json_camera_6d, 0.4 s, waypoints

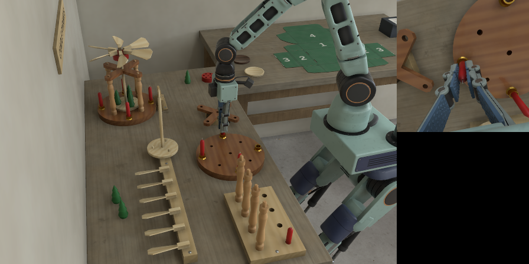R 85 -24 1471, 0 82 57, 27 55 -79, 13. Base. Camera 900, -1 -82 -58
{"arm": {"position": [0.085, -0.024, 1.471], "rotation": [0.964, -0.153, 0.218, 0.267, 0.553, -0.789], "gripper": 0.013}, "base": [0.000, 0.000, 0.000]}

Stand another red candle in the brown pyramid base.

{"arm": {"position": [0.085, -0.020, 1.473], "rotation": [0.964, -0.154, 0.217, 0.266, 0.553, -0.789], "gripper": 0.000}, "base": [0.000, 0.000, 0.000]}
